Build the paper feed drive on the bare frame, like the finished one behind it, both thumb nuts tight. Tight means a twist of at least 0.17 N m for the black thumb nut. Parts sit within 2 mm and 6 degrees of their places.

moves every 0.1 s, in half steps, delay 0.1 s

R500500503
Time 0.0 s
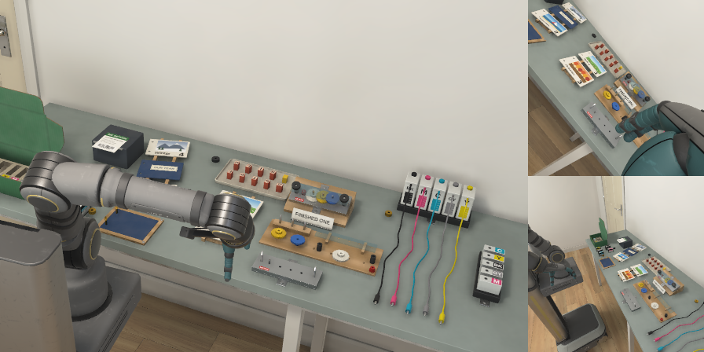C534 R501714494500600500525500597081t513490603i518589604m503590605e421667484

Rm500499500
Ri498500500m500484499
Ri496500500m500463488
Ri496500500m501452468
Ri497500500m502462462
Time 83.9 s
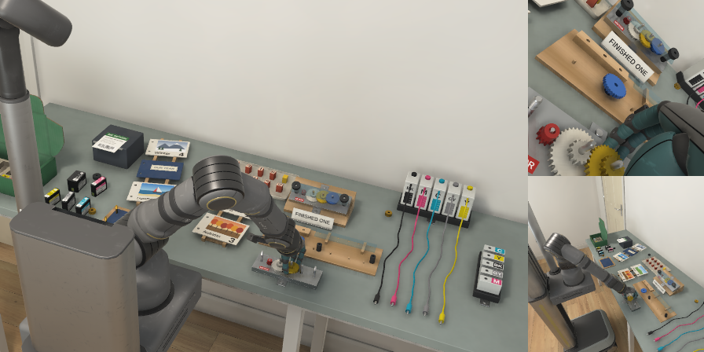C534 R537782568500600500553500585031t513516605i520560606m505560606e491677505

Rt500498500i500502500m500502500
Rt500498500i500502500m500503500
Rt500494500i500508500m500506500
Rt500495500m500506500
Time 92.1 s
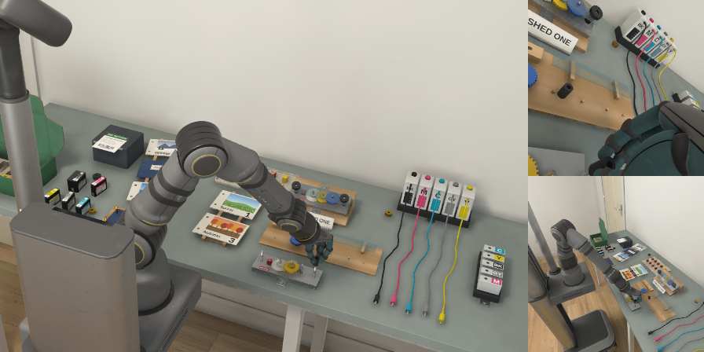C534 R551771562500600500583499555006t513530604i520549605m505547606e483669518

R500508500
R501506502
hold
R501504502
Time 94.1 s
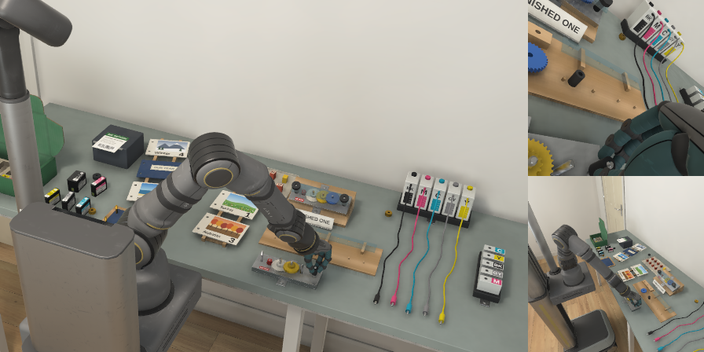C534 R551779562501600500583499556006t513530604i520549605m505547606e489673516

R501514502
hold
hold
R500500500
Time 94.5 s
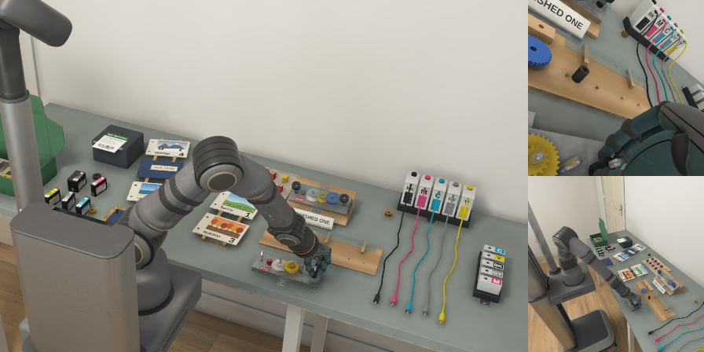C534 R552781562501600500583499556006t513530604i520549605m505547606e490674516

hold
hold
Rt500505499i500498500m500497499
Rt500501500i500499500m500499500
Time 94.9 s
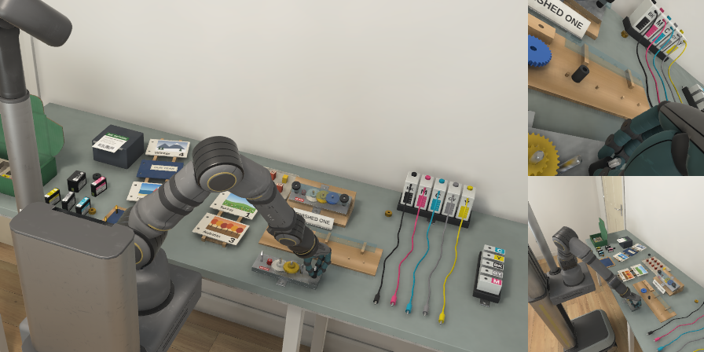C534 R552781562501600500583499556006t513530604i520549605m505547606e490674516

Rt500499500i500501500m500501500
Rt500499500i500502500m500502500
Rt500498500i500503500m500503500
Rt500498500i500503500m500503500
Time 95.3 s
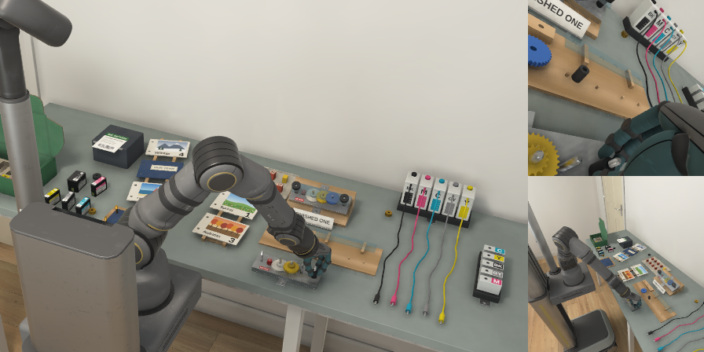C534 R552781562501600500583499556010t513528605i520551606m505549606e490674516

Rt500494500i500506500m500509500
Rt500495500m500507500
R501494502t500498500i500502500m500504500
R501478502t500495500i500505500m500505500
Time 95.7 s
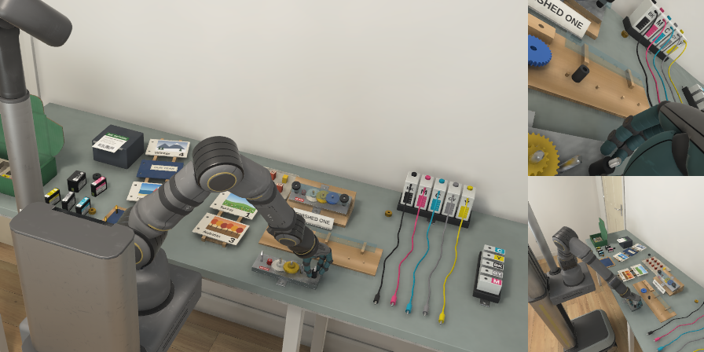C534 R552781562501600500583499556021t513523605i520556606m505556606e490674516

R496462508500502500500t500490500i500510500m500510500
R490458526498508501500t500488500i500511500m500511500
R484464547498516501500
R481478562498520501500
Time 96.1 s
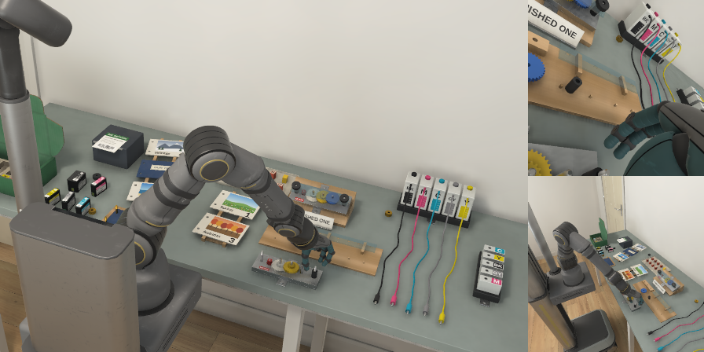C534 R550774566500600500585500552041t513513605i520566606m506566606e484669523

R479490566500522500500
R479498566500522500500
R477502567500522500500
R478504569499520498500
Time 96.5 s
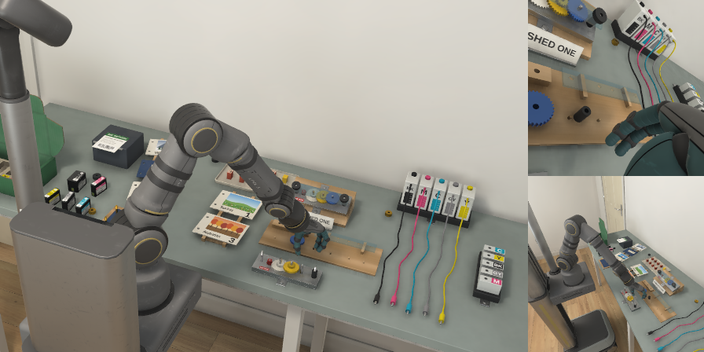C534 R547773576499600500591501541044t513511605i520567606m506568606e478668537

R478504569499520498500
R478504569499522498500
R477502570499522498500
R481504562499518498500
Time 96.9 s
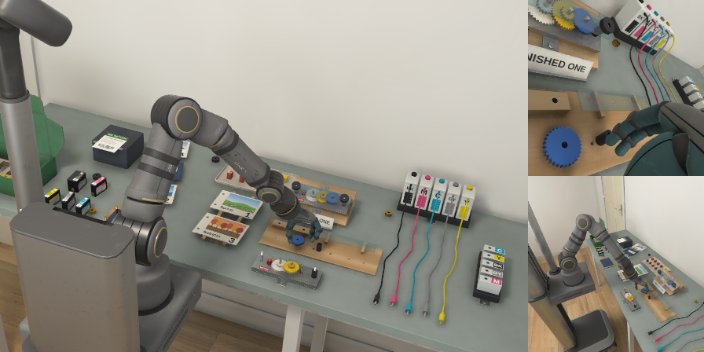C534 R542775589499600500596501526044t513511605i520567606m506568606e462676562

R486506547499514498500
R493508526
hold
hold
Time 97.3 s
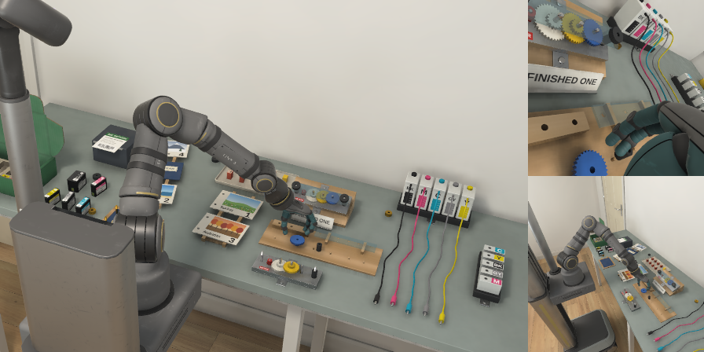C534 R540776595499600499598501520044t513511605i520567606m506568606e454683570

hold
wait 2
R506516498502500499500
R512530498
R512538498
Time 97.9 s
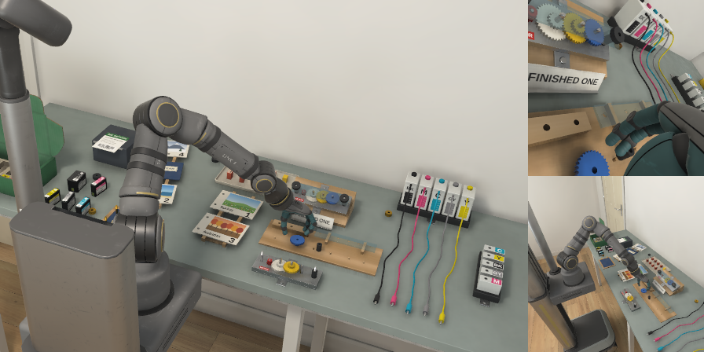C534 R541777595500600500598500520044t513511605i520567606m506568606e457683570

R507534499
R504522499
hold
hold
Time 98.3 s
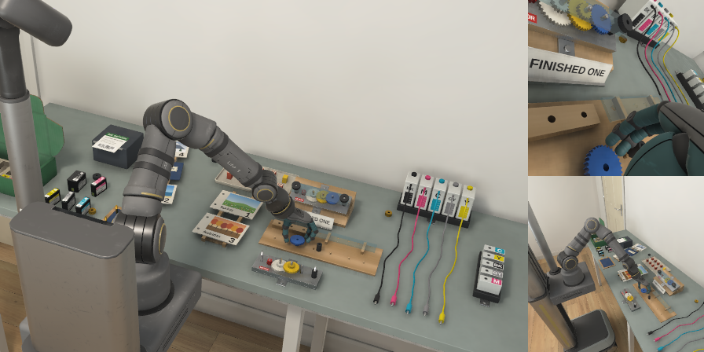C534 R542782595500600500598500520044t513511605i520567606m506568606e460684570

hold
Rt500504500i500497500m500496500
Rt500506500i500495500m500494500
Rt500506500i500495500
Rt500505500i500494500m500494500
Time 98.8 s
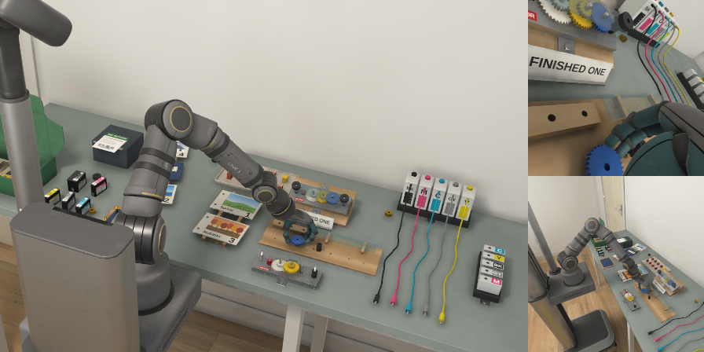C534 R542783595500600500598500520037t513514605i520564606m506564606e461684570

Rt500504500i500494500m500494500
Rt500504500i500494500m500494500
Rt500501499i499498499m500498499
Rt500506498i499498499m500498498
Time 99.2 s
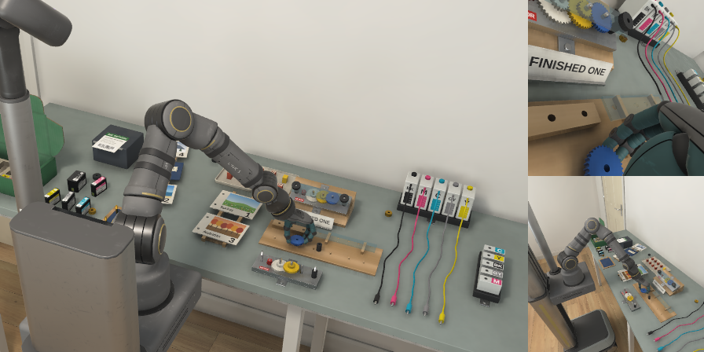C534 R542783595500600500598500520030t513516605i521559606m506559606e461684570

Rt500511498i499496499m500496498
Rt501513498i499495499m500495498
hold
Ri499494499m500494498
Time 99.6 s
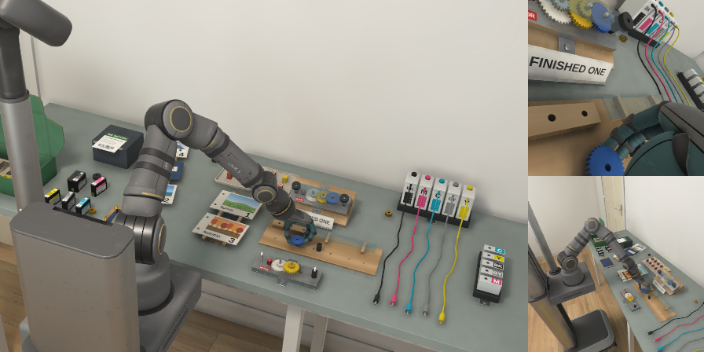C534 R542783595500600500598500520029t513518604i520559605m506559605e461684570

hold
Rt500511498
hold
hold
R501488492500494500500
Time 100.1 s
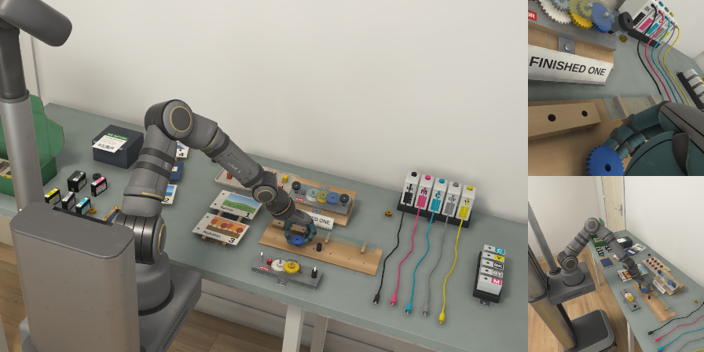C534 R542783595500600500598500520029t513518604i520559605m506559605e461684570

R502478480500486500500
R505474465500474500500
R508474455500464500500
R511472453500460500500
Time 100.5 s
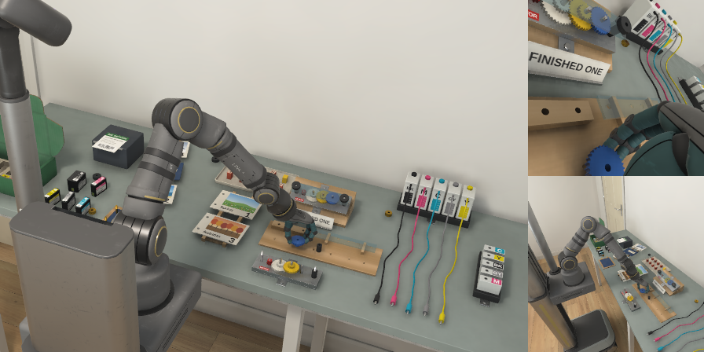C534 R542780590500600500594500533029t513518604i520559605m506559605e471675557

R514468453500458500500
R512470452500458500500
R511470450501458502500
R511472450503458500500
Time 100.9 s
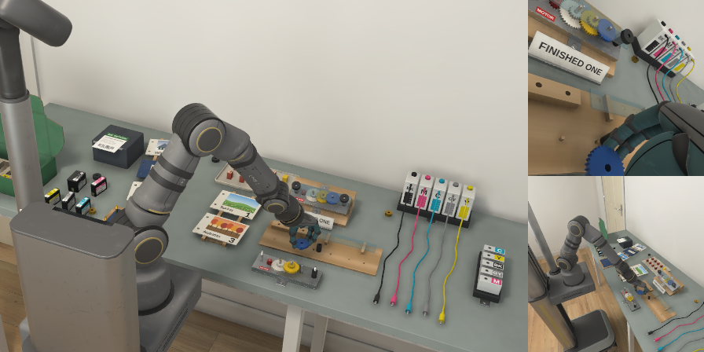C534 R544774581500600499582500557029t513518604i520559605m506559605e481669534

R511472450501458502500
R511474450501458502500
R512474452501460502500
R512482457503466500500
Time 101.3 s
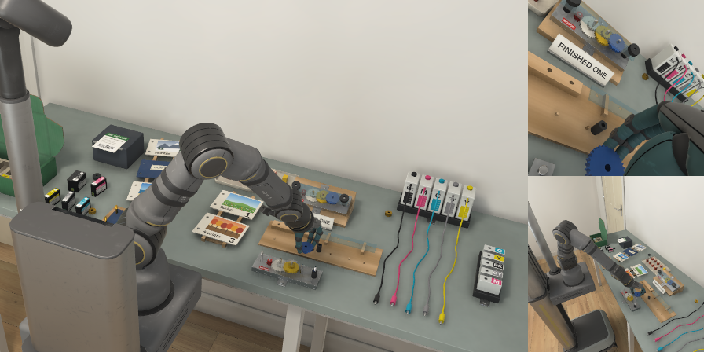C534 R546770572500600500565500576029t513518604i520559605m506559605e485670516

R508492465502474499500
R505500481500484500500
hold
hold
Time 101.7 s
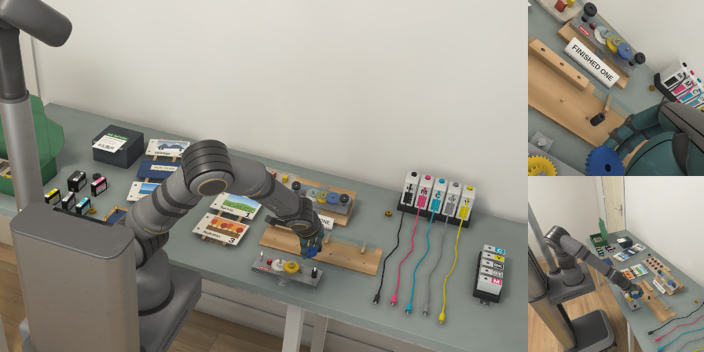C534 R547769568500600500555500584029t513518604i520559605m506559605e486672509

R500500500
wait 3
R497502500
R493506498
R492508496
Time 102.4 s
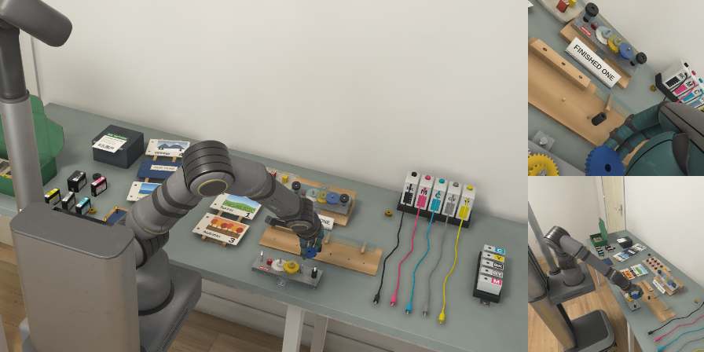C534 R547769567500600500555500584029t513518604i520559605m506559605e486672509

R492510496
R492510496
R492510496
R492510496
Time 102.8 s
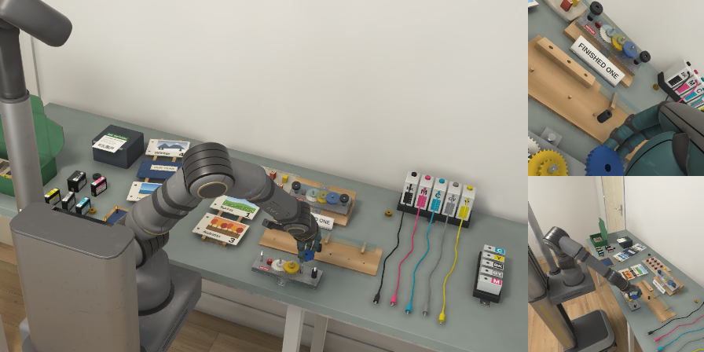C534 R545771566500600500555500584029t513518604i520559605m506559605e487672507

R491510495
R491508495
R493508498
R497506500
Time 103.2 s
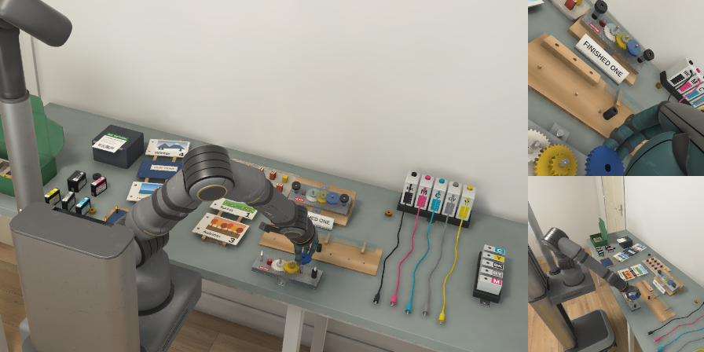C534 R544772565500600500555500584029t513518604i520559605m506559605e487673506

R500506500
R500504500
R500504500i500495499m499495499
R501504502
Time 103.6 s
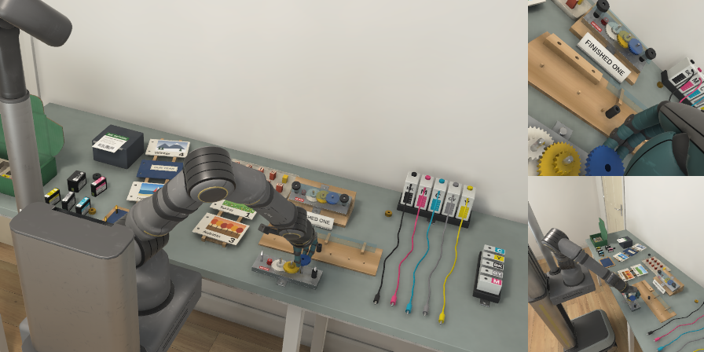C534 R543774565500600500555500584029t513518604i520559605m506559605e487673506

R501504502
hold
R498502501
R498504501
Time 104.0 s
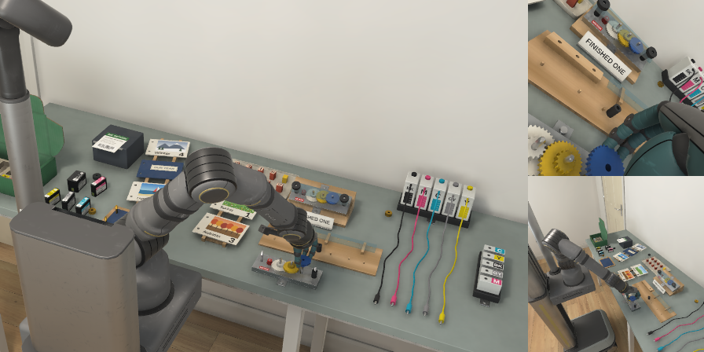C534 R544774565500600500555500584028t513518604i521559605m505559606e488674506

R498506501
R501510502
R501512502
R501514502
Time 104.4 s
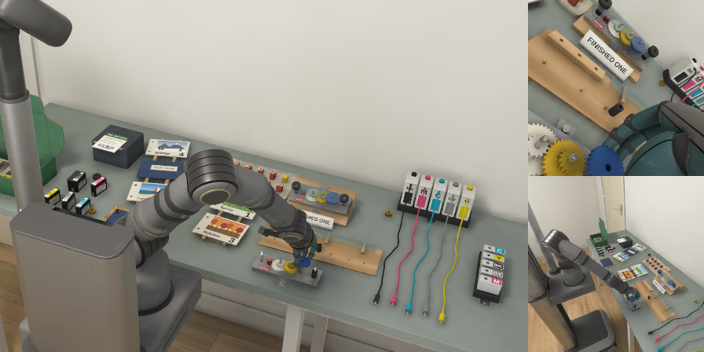C534 R544776565500600500555500584028t513518604i521559605m505559606e489675505

R500514500
R500514500
R500514500
R501514502
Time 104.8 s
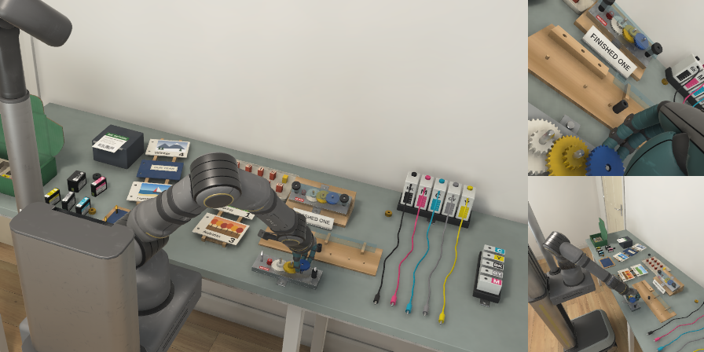C534 R543778565500600500555500584028t513518604i521559605m505559606e490676505

R501514502
R500512503
R498508501
hold
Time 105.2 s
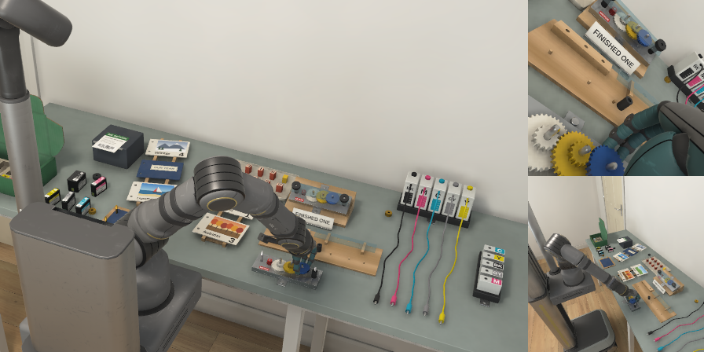C534 R544781565500600500555500584028t513518604i521559605m505559606e492677505

hold
R501500502
hold
Rt501508498i499496499m500495499
Rt500503500i500498500m500498500
Rt500499500i500501500m500501500
Rt500499500
Rt500499500i500502500m500502500
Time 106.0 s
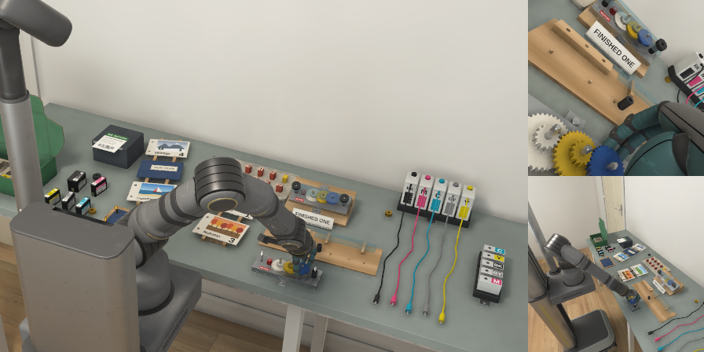C534 R544781565500600500555500584032t513516605i521560606m505561606e492678505

Rt500498500i500503500m500503500
Rt500495500i500506500m500506500
Rt500494500i500507500m500507500
Rt500496500i499505500
R500496500t500502500i499499500m501498499
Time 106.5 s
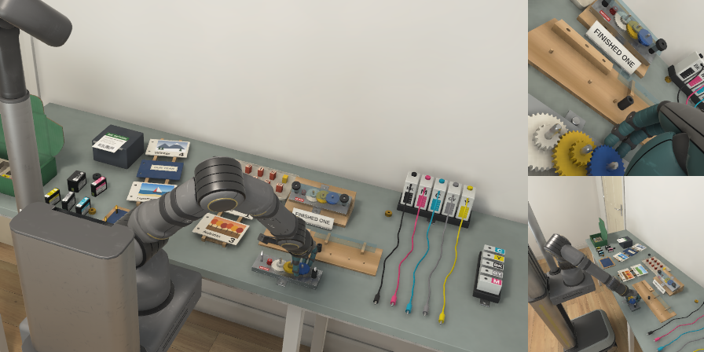C534 R544781565500600500555500584043t513511605i521567606m505567606e492678505

R500480500t500508500i499495500m500495499
R502464506t500504500i500497500m500497500
R513458528t500502500m500499500
R524466552500502500500t500506499i500496499m500497499
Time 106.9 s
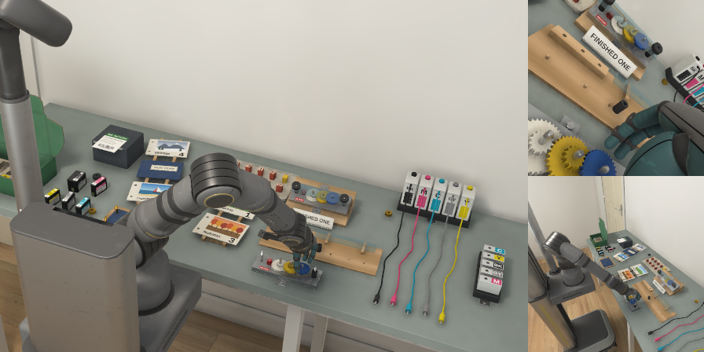C534 R544777566500600500555500584035t513516605i520563606m505564605e490676505

R537482578500504500500t500501500i500498500m500498500
R543494588500506500500t500504500i500497500m500498500
R542502587500506500500t500498500i500500501
R536504574500506500500i500500499
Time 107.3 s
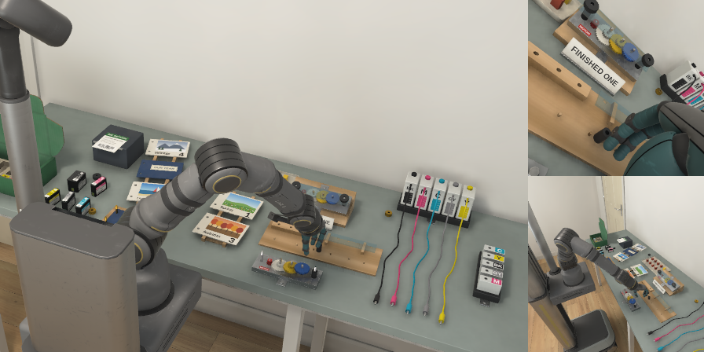C534 R550774579500600500557500582030t513519604i520561606m505562605e492675516

R527508555t500498500i500501500
R519510539
R509508521
R505504509
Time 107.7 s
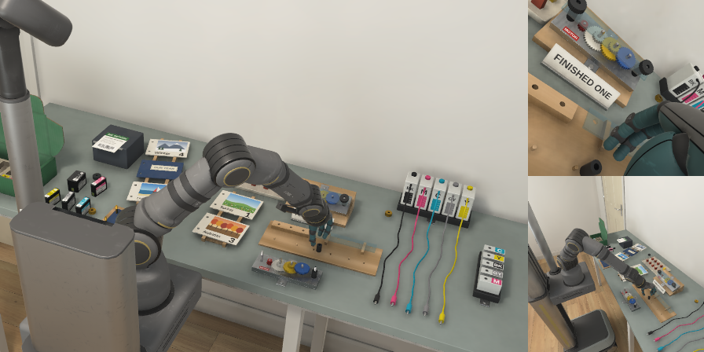C534 R555775589499600500559500581032t513517604i520562606m505561605e495678526

R501500502500502500500
R500500500
hold
R501504502t500503500i500496500m500497500
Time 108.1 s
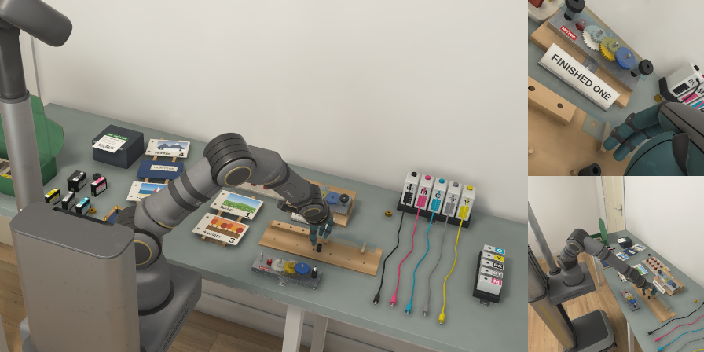C534 R555776589499600500559500581032t513517604i520562606m505561605e496679528

R505518503i500498500m500499500
R508532507499500498500t501507499i500496499m500497499
R508536507t500501500i500499500m500499500
R504532505t500503499i500497499m500498499
